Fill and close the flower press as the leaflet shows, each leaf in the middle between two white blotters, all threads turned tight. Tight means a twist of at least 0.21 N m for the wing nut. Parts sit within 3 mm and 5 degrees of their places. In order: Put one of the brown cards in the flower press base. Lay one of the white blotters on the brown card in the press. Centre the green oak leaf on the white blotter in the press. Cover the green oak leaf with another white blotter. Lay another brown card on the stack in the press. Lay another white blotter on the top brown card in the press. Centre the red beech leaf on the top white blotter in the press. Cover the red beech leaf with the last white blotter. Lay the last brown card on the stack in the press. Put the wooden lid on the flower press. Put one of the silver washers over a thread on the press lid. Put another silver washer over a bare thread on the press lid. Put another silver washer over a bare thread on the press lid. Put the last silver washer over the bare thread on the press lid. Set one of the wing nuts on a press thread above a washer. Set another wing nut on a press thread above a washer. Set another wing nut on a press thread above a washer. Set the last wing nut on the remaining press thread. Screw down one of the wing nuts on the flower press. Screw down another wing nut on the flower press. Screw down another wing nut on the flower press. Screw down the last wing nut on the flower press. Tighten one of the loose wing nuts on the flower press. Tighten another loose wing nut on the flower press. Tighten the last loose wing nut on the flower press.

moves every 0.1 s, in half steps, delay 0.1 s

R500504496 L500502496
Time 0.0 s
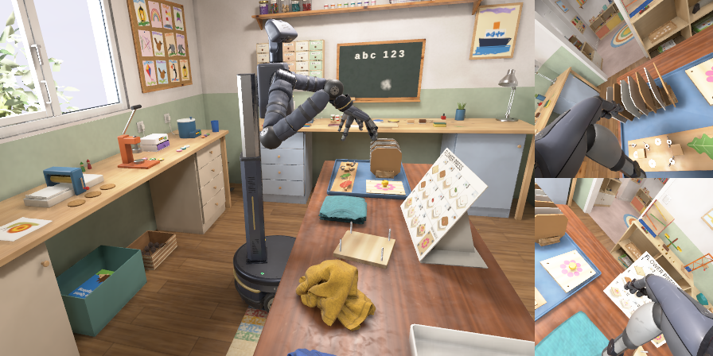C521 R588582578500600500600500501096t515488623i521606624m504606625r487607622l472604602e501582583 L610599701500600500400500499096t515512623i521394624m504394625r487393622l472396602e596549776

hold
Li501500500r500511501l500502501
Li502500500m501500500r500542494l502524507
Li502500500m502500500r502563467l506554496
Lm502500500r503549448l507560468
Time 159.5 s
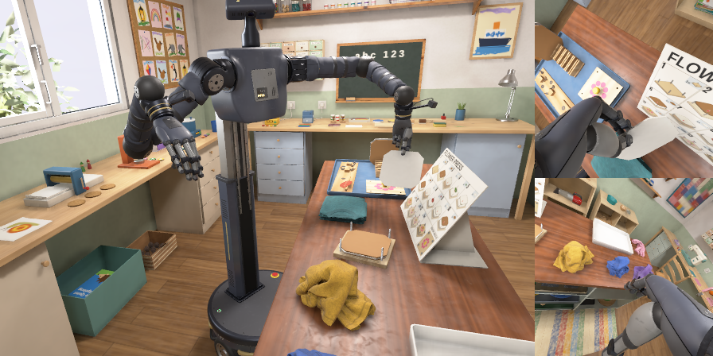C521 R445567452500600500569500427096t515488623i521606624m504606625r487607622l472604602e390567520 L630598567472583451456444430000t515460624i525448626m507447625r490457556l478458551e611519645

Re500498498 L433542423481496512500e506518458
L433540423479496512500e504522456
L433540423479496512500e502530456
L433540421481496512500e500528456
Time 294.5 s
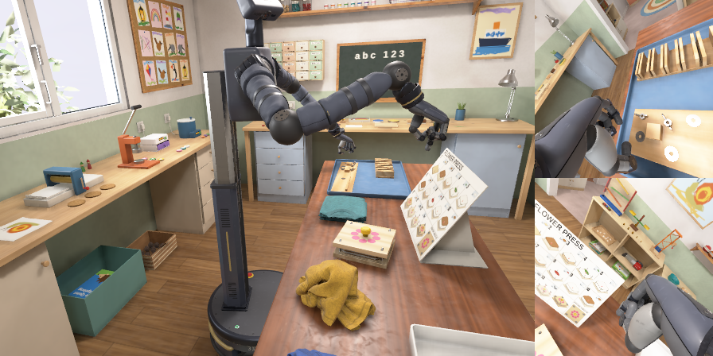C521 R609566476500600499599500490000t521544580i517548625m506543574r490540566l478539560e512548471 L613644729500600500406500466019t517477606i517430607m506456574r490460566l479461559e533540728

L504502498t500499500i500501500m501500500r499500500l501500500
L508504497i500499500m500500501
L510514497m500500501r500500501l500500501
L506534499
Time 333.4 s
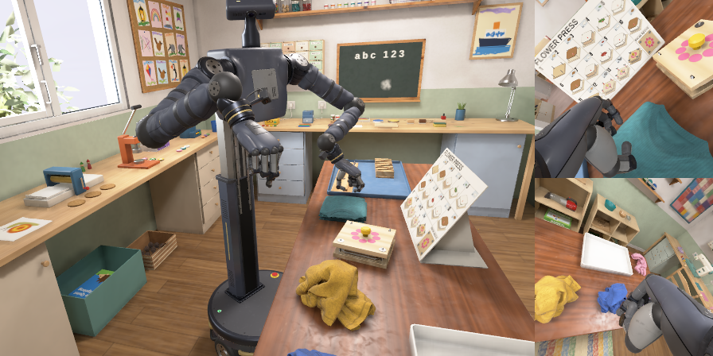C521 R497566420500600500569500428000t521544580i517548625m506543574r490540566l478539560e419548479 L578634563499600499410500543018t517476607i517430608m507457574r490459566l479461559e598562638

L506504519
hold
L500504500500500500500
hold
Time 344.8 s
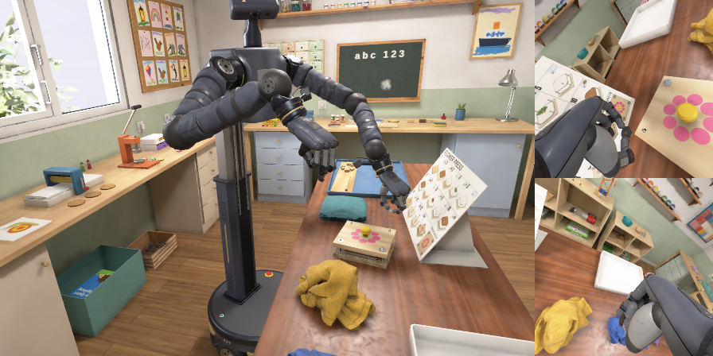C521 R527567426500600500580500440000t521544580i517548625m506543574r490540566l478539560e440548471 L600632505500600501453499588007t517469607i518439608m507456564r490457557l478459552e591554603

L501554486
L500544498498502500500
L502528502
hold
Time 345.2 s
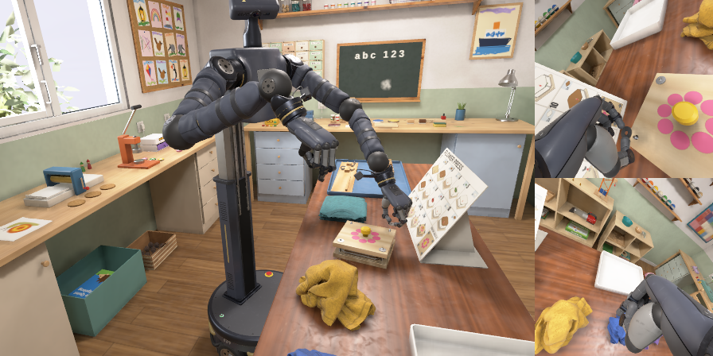C521 R527567426500600500580500440000t521544580i517548625m506543574r490540566l478539560e440548471 L601642502500600500457500590007t517469607i518439608m507456564r490457557l478459552e584558596

hold
hold
L498510504
L495516506
L497518506
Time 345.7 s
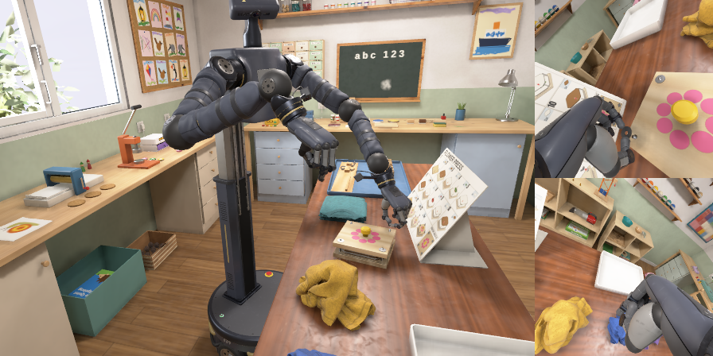C521 R527567426500600500580500440000t521544580i517548625m506543574r490540566l478539560e440548471 L600642502500600500457500590007t517469607i518439608m507456564r490457557l478459552e583559596

L500516502
L500516500502500500500
L500514500
hold
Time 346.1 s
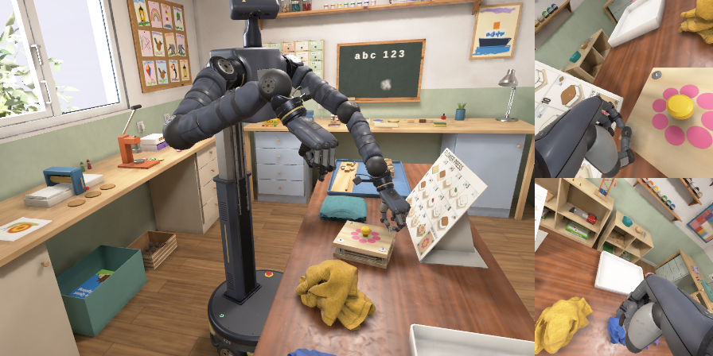C521 R527566426500600500580500440000t521544580i517548625m506543574r490540566l478539560e440548471 L600646503500600500457500590007t517469607i518439608m507456564r490457557l478459552e582561595

hold
hold
L502506500
L502508500t500498499i501505498
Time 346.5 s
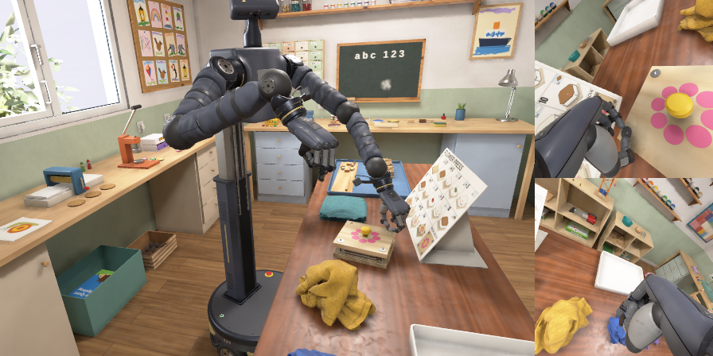C521 R527566426500600500580500440000t521544580i517548625m506543574r490540566l478539560e440548471 L600646503500600501457500590007t517469607i518439608m507456564r490457557l478459552e581561595

Lt500499500i500502500
Lt500501500i500499500
Lt500502500i500497500
Lt500504501i500496500
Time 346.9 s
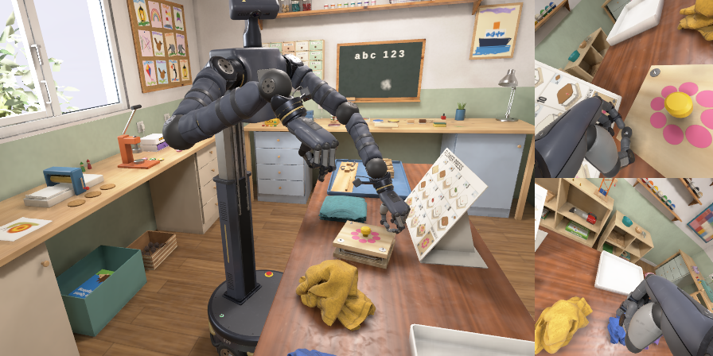C521 R527567426500600500580500440000t521544580i517548625m506543574r490540566l478539560e440548471 L600647503500600501457499590008t517469607i518438608m507456564r490457557l478459552e581561594

Lt500505501i499494500m500501504r500502503l501502502
Lt500503499m500500506r500501504l500501504
Lm500501507r500500504
Li500499499m500500505r500500504l500500502
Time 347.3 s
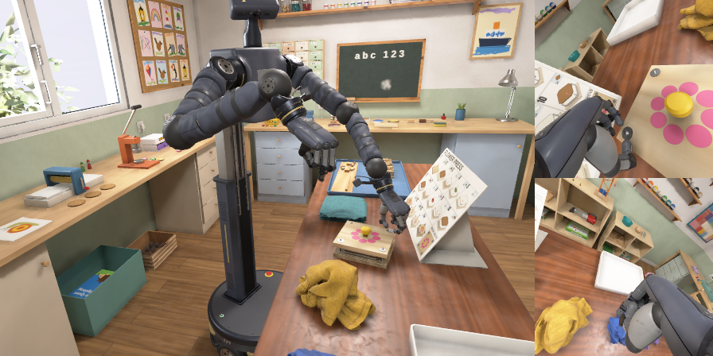C521 R527567426500600500580500440000t521544580i517548625m506543574r490540566l478539560e440548471 L600647503500600501457499590015t517474607i517432608m507456569r490459560l478460555e581561594

Lm500500504r500500502l500500502
L502500502t500502500i500498499r500500502
L502486502i500498500r500500502l500500502e517484508
L502468500
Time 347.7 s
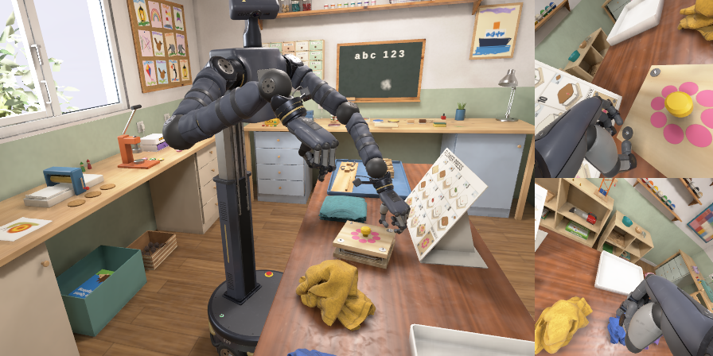C521 R527567426500600500580500440000t521544580i517548625m506543574r490540566l478539560e440548471 L600647503500600501456499590017t517475606i517431607m507456574r490458564l478460557e581561595

L500452500r500501501
L502442504500498502500r500501501
L507442527500490502500l501501501
L515450552500480500500
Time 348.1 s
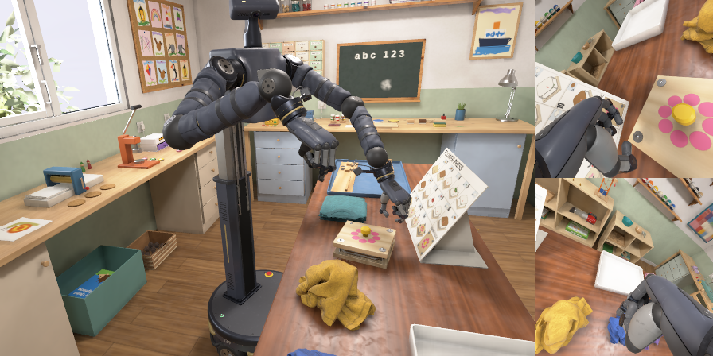C521 R527567426500600500580500440000t521544580i517548625m506543574r490540566l478539560e440548471 L600635503500600500455500589018t517476606i517430607m507456574r490459565l478460559e587556598

L519472574500470500500e539488572
L521496589500464500500e529500575
L523510595500462502500e521508576
L523510595500464502500e517506574
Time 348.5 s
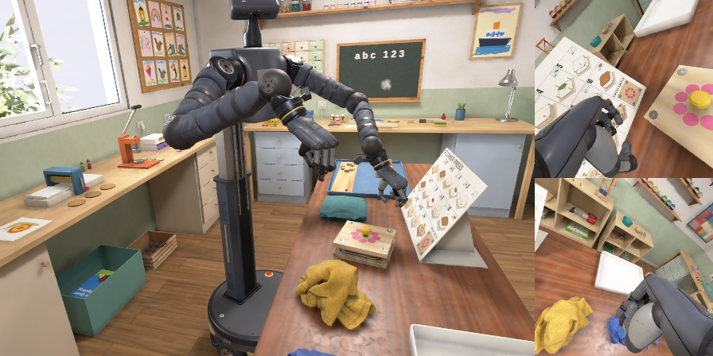C521 R527566426500600500580500440000t521544580i517548625m506543574r490540566l478539560e440548471 L604630520500600500436500577018t517476606i517430607m507456574r490460566l479461559e595554613

L523510593502464500500
L523510593502462500500
L523510595502462500500
L523510595500464500500
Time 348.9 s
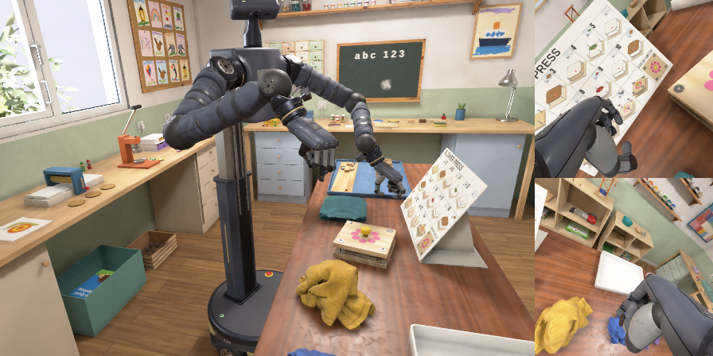C521 R527567426500600500580500440000t521544580i517548625m506543574r490540566l478539560e440548471 L609632540500600500417500556018t517476606i517430607m507456574r490460566l479461559e597556628

L523510593500464500500e502498562
L523510593502462500500e500494558
L523510593502462500500e498494558
L523510593500464500500e496492558
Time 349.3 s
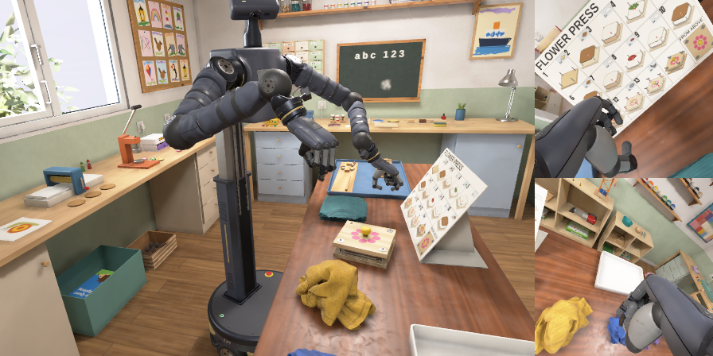C521 R527566426500600500580500440000t521544580i517548625m506543574r490540566l478539560e440548471 L614633560500600500405500531018t517476606i517430607m507456574r490460566l479461559e597557642

L521510589500466502500
L520508578500468500500
L514508560502476500500
L510506541502484500500
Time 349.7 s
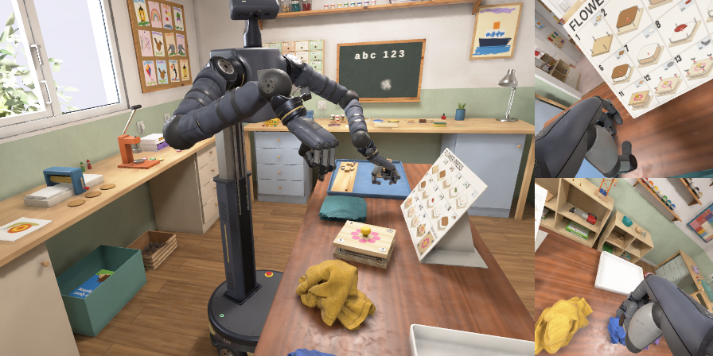C521 R527566426500600500580500440000t521544580i517548625m506543574r490540566l478539560e440548471 L618634578500600499400500507018t517476606i517430607m507456574r490460566l479461559e596556654

L506504521
hold
L500502500500500500500
hold
B500500501
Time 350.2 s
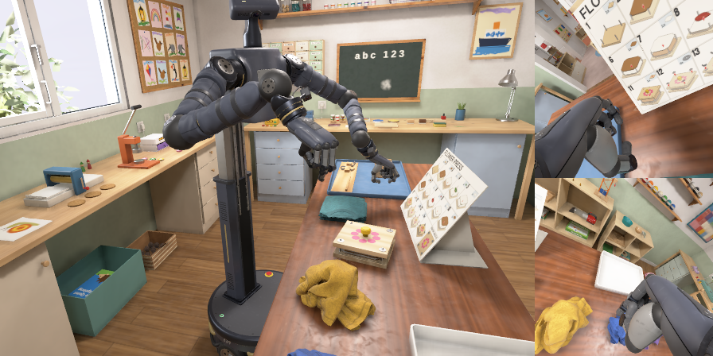C521 R527567426500600500580500440000t521544580i517548625m506543574r490540566l478539560e440548471 L619635582500600500400500502018t517476606i517430607m507456574r490460566l479461559e595555657

B500500509
B500500524
R504502502 L504502502 B500500542
L504504504 B500500556
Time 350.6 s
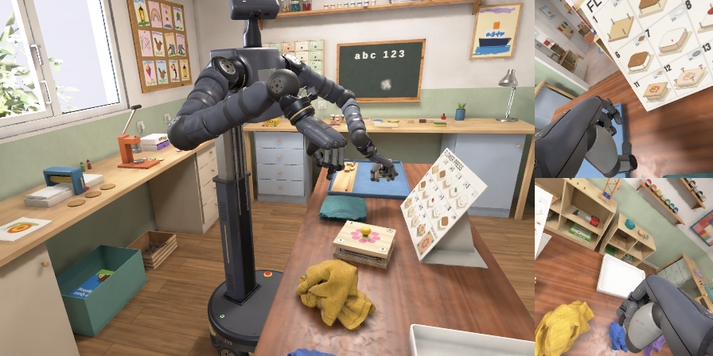C521 R534567428500600500583500444000t521544580i517548625m506543574r490540566l478539560e444548470 L619634588500600500400500498018t517476606i517430607m507456574r490460566l479461559e593555661

R508500505 L503504506500498500500 B500500565
R506500505 B500500568
B500500567
L500502500 B500500561
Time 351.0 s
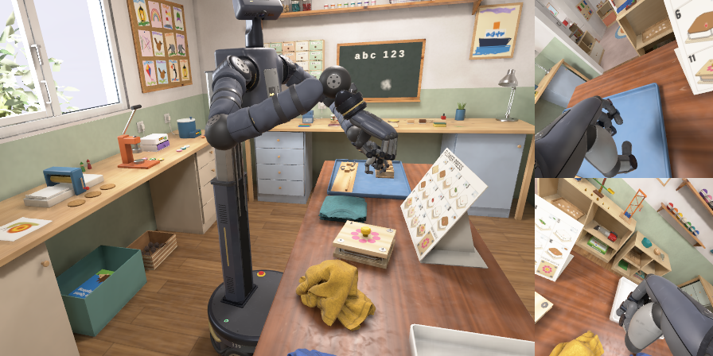C521 R571566445500600499593500463000t521544580i517548625m506543574r490540566l478539560e476548466 L619635620500600500403500476018t517476606i517430607m507456574r490460566l479461559e576555686

B500500550
L513506493 B500500536
R519514490 B500500519
R511510491 L511506493
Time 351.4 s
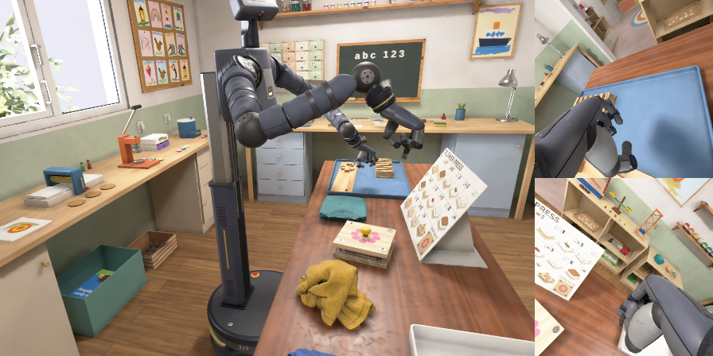C521 R587566457500600499597500474000t521544580i517548625m506543574r490540566l478539560e492549467 L616634635500600500406500465018t517476606i517430607m507456574r490460566l479461559e568556694

R497502494 L500502496
R492498497
hold
hold
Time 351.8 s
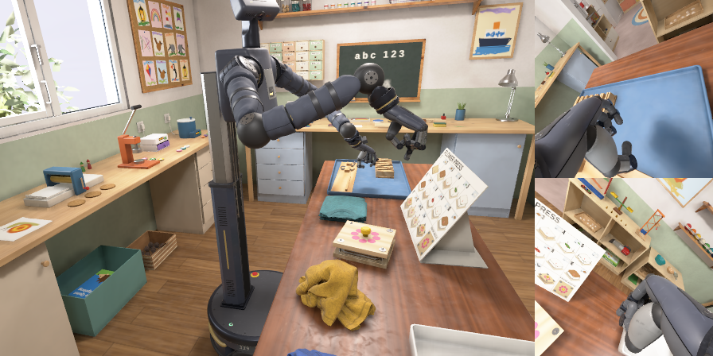C521 R587566456500600499597500474000t521544580i517548625m506543574r490540566l478539560e493549467 L616634635500600500406500465018t517476606i517430607m507456574r490460566l479461559e567556695

hold
hold
hold
hold
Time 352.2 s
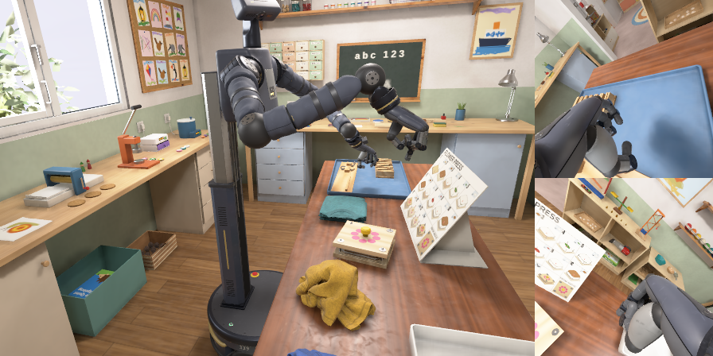C521 R587567456500600499597500474000t521544580i517548625m506543574r490540566l478539560e493549467 L616635635500600500406500465018t517476606i517430607m507456574r490460566l479461559e567556695

R502502500 L502502504500498500500
L500506524500490500500
R506504499 L497508548500480500500
L493508574500472500500
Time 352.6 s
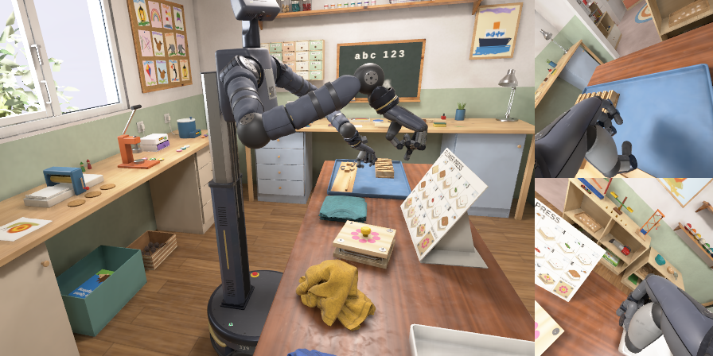C521 R587566456500600499597500474000t521544580i517548625m506543574r490540566l478539560e493549467 L615635638500600500408500460018t517476606i517430607m507456574r490460566l479461559e566556696

L489510587500466500500
L489510593500464500500e469476549
L491510594500464500500
L493508594500464500500
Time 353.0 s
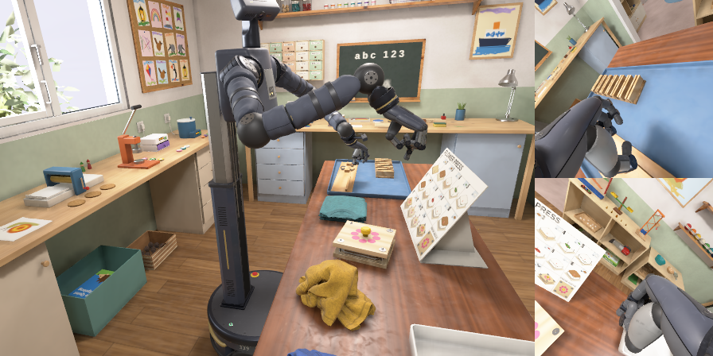C521 R587566457500600499597500474000t521544580i517548625m506543574r490540566l478539560e493549468 L613636657501600500421500439018t517476606i517430607m507456574r490460566l479461559e561553703

L491510594500462502500
L489510593500462502500
L489510593502464500500
L489510595502464500500
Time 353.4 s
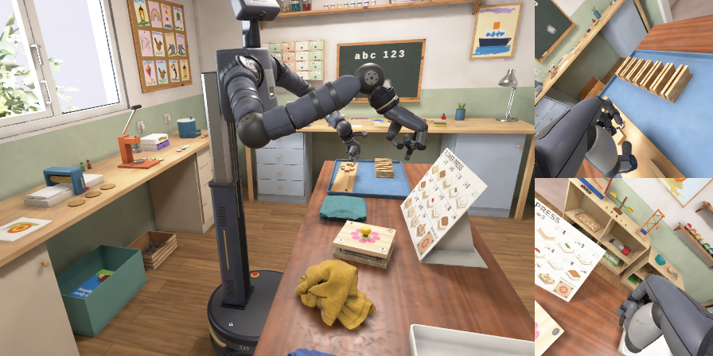C521 R587566456500600499597500474000t521544580i517548625m506543574r490540566l478539560e493549468 L610637677500600499441500420018t517476606i517430607m507456574r490460566l479461559e556550711

L489510593500462500500e477468532
L491508594500462500500
L491510592500464502500
L491518590502466502500
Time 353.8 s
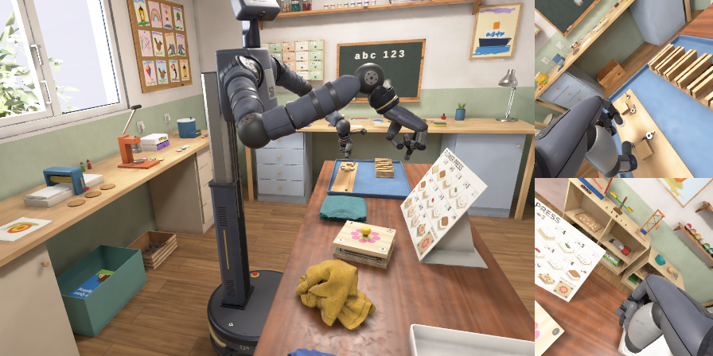C521 R587566457500600499597500474000t521544580i517548625m506543574r490540566l478539560e493549468 L607638697500600500465500406018t517476606i517430607m507456574r490460566l479461559e552545716

L492526582502468500500
L494540562500476500500
L498550540500484500500
L500550520
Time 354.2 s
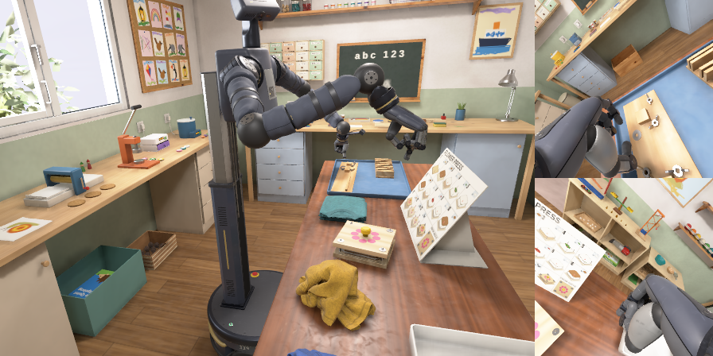C521 R587566457500600499597500474000t521544580i517548625m506543574r490540566l478539560e493549467 L605645713500600499485499401018t517476606i517430607m507456574r490460566l479461559e550545717

L501542506500496500500
L502526502
hold
hold
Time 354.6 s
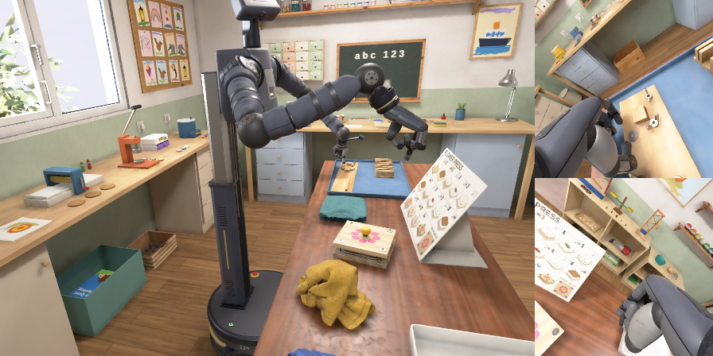C521 R587566456500600499597500474000t521544580i517548625m506543574r490540566l478539560e493549467 L605651715500600499488499401018t517476606i517430607m507456574r490460566l479461559e551550714

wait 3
L504504498
hold
L504504498
hold
hold
L502516502
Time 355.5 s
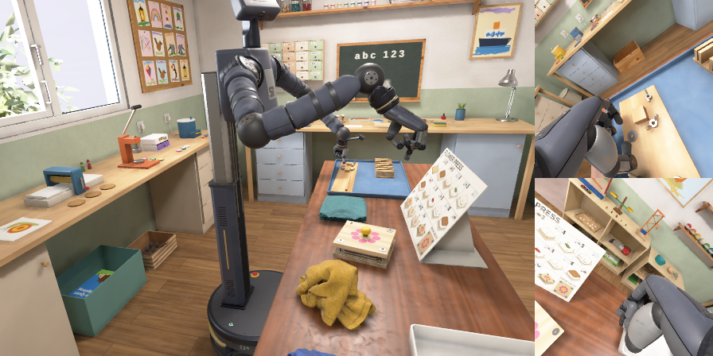C521 R587566457500600499597500474000t521544580i517548625m506543574r490540566l478539560e493549467 L605651714500600500488500401018t517476606i517430607m507456574r490460566l479461559e551550714

L500526502502502500500
L500530502
L502528502
L502526500
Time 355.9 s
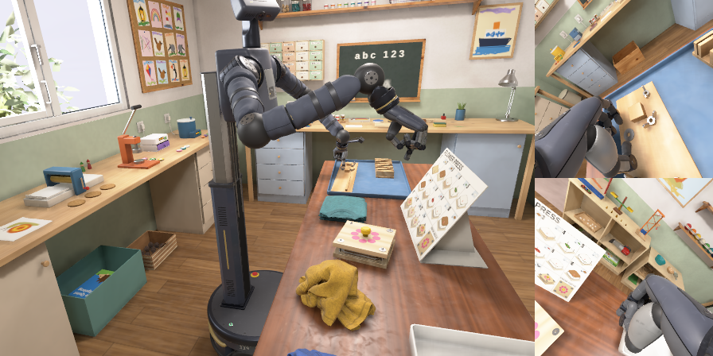C521 R587566457500600499597500474000t521544580i517548625m506543574r490540566l478539560e493549467 L605656715500600500487500401018t517476606i517430607m507456574r490460566l479461559e551553712

L502520498
L504512500
hold
hold
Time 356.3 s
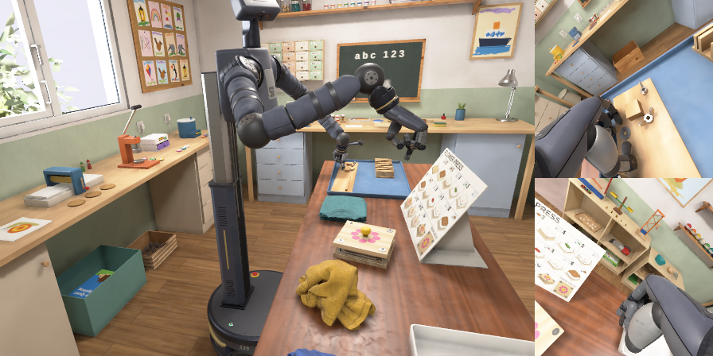C521 R587566456500600499597500474000t521544580i517548625m506543574r490540566l478539560e493549467 L605658715500600501487501401018t517476606i517430607m507456574r490460566l479461559e551555711

Lt500496500i500504500
Lt500495500
Li500504500
Li500504501
Li500504501
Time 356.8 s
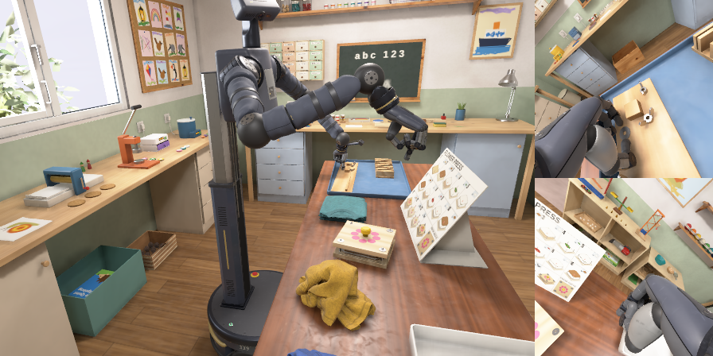C521 R587566456500600499597500474000t521544580i517548625m506543574r490540566l478539560e493549467 L605658715500600500487500401012t517472606i517434607m507456574r490460566l479461559e551555711

Lt500498500i500504500
Lt500497500i500505500
Lt500497500i500505500
Lt500500499i500501500
Lt501497498i501503498m500500498r500500498l500500498
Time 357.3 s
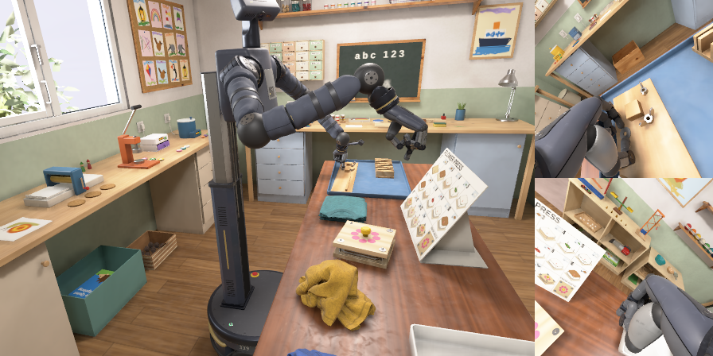C521 R587566456500600499597500474000t521544580i517548625m506543574r490540566l478539560e493549467 L605658715500600501487501401008t517470607i518438608m507456574r490460566l479461559e551555711

Lm500500497r500500497
Lt501496498i501504498m500500497l501500497
Lt500497499m500500497r500500497
Lm500500497r500500497l501499498
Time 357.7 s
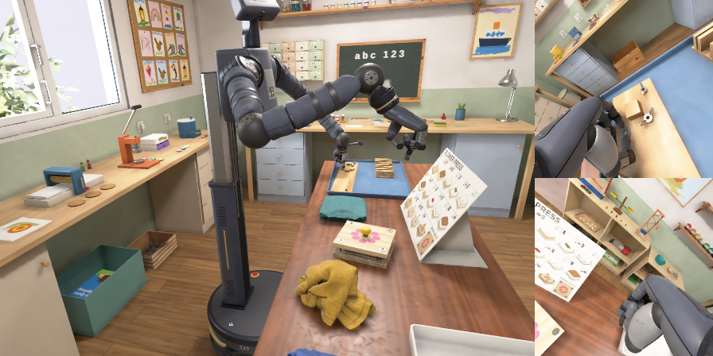C521 R587566456500600499597500474000t521544580i517548625m506543574r490540566l478539560e493549467 L605658715500600500487500401008t518470606i518438608m507456571r490460563l479461557e551555711

Lm500500497l500500498
L504500500t499497498m500500497r500500497l500500498
L504492500
L504488502m500500497r499499498l500499498
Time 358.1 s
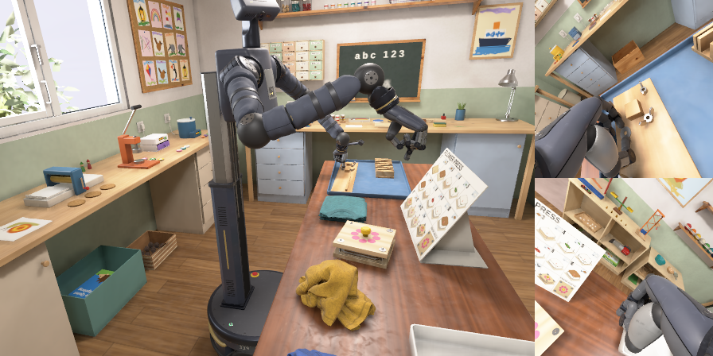C521 R587566456500600499597500474000t521544580i517548625m506543574r490540566l478539560e493549467 L605658715500600500487500401008t518470607i518438608m507456568r491460560l479461554e551555711

L502486502
L502484500e494472520
L502478500m500499499r500499499l500499499
L504466500
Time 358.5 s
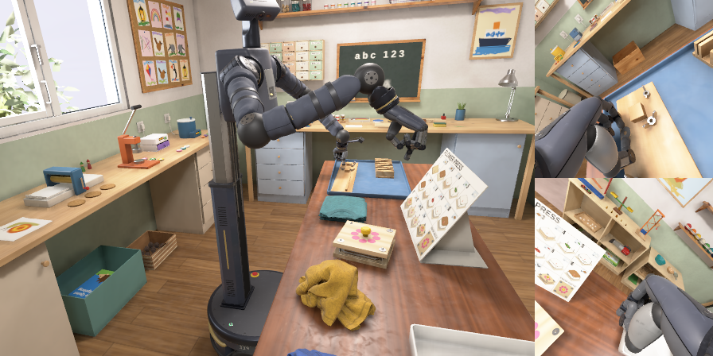C521 R587566457500600499597500474000t521544580i517548625m506543574r490540566l478539560e493549467 L605654715500600500487500401008t518469606i518438608m507456565r490459558l479460553e551552713

L504458500
L502462500
L502472500
L504486500
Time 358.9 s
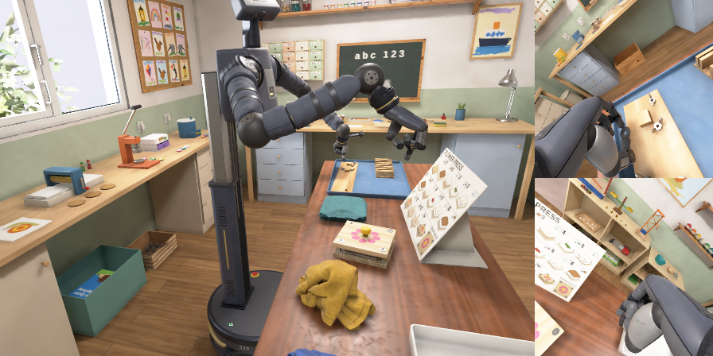C521 R587566457500600499597500474000t521544580i517548625m506543574r490540566l478539560e493549468 L605646715500600500487501401008t518469606i518438608m507455564r490458557l478459552e550547716

L504498498
hold
hold
hold
